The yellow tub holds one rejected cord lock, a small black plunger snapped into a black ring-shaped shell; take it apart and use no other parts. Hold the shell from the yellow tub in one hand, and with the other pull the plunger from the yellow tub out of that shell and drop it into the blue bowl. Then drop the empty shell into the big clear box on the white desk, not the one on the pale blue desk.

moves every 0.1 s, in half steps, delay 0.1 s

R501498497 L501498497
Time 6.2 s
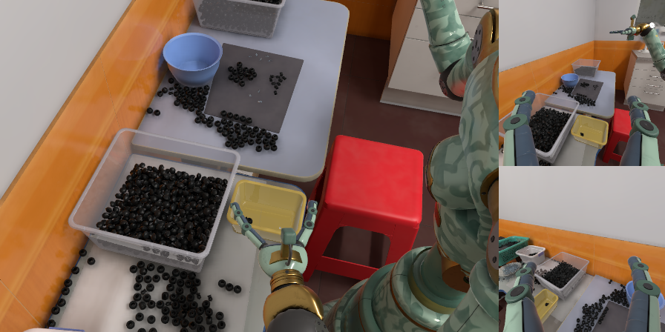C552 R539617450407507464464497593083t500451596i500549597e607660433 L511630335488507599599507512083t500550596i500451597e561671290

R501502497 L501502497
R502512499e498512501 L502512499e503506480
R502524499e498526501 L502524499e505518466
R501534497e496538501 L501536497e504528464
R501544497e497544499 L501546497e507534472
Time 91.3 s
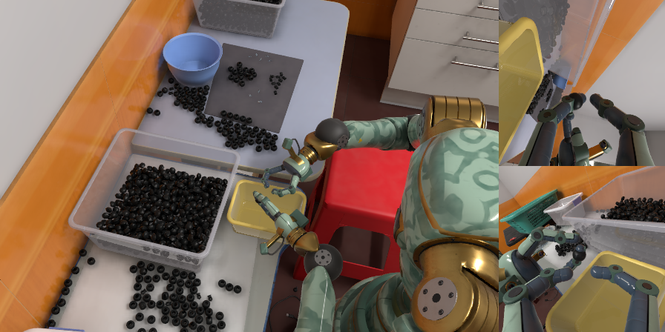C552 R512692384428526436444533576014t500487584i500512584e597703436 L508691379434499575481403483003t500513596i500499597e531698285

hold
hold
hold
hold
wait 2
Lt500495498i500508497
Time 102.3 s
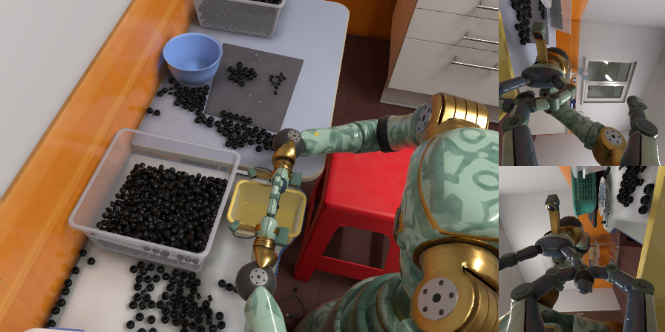C552 R515694373481500402499600500007t500492584i500509584e583704435 L516682377519490598498401490083t500549597i500451597e530691276

Rt500513490i500481485
hold
Rt500514489i500480484
hold
Rt500515488
Ri500480483
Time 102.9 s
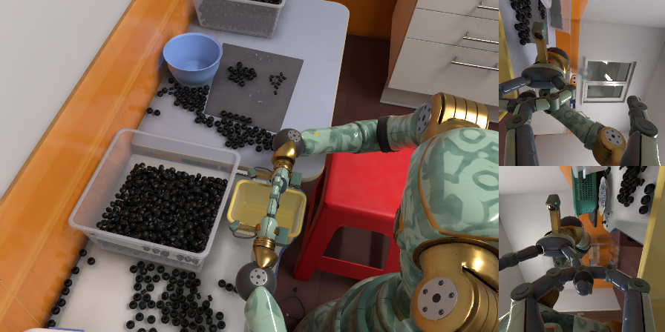C552 R515694373481500402499600500005t500492584i500508585e583704435 L516682377519489598498401490083t500549597i500451597e530691276

hold
Rt500514489i500481484 Li500499499
Rt500512491i500483487
Rt500511492i500484489
Rt500511493i500486491
Rt500510493i500487491 Li500498500
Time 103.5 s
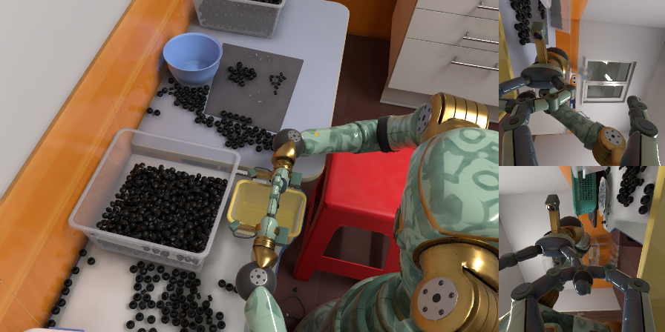C552 R515694373481500402499600500005t500492585i500508585e583704435 L516682377519489598498401490083t500549597i500451597e530691276

Ri500486490
Rt500509494
Ri500487490
L501498497i500501500
Rt500508495 L500498496
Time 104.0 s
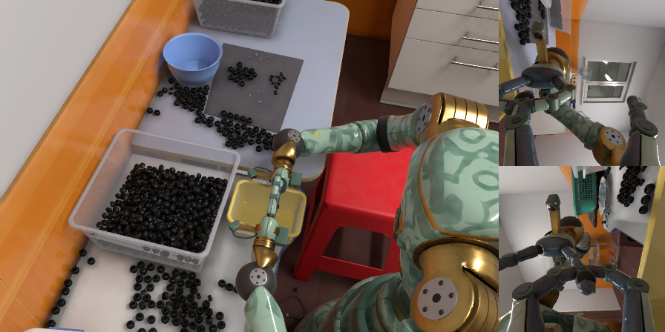C552 R515694373481500402499600500004t500493585i500508586e583704435 L516682377519489598498401490083t500549597i500449596e530691276

Li500501500
L500498496
L499498494
Ri500487491
Rt500509494
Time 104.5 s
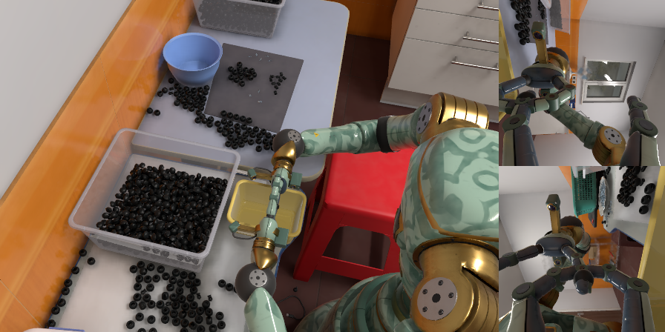C552 R515694373481500402499600500005t500492585i500507586e583704435 L515682376519489598497401489083t500550597i500451597e530691276

L500498496
Ri500487490 Li500499500
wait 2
L500498496
L499498494
hold
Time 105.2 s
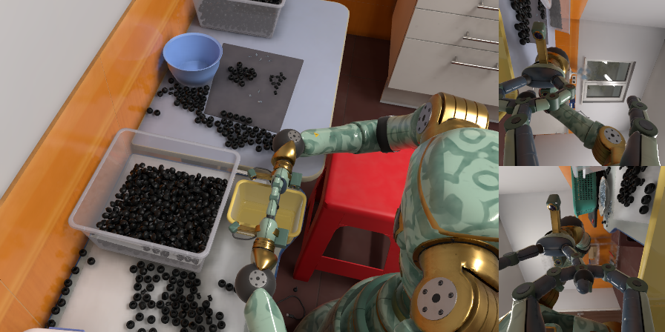C552 R515694373481500402499600500004t500492586i500507587e583704435 L515682376519489597497401489083t500549597i500451597e530691275

L499498494
hold
Rt500510493 L501498493
Li500498499
L499498494
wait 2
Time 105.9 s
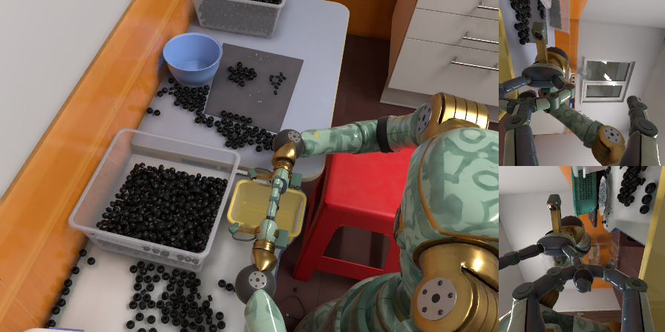C552 R515694373481500402499600500004t500492586i500507587e582704435 L515682375519489597497401489083t500549597i500451597e531692275

Rt500515488i500481481
Rt500519481i500475470
Rt500520479i500475467 Li500497499
Ri500474466
Rt500520478
Ri500474465
Rt500521477
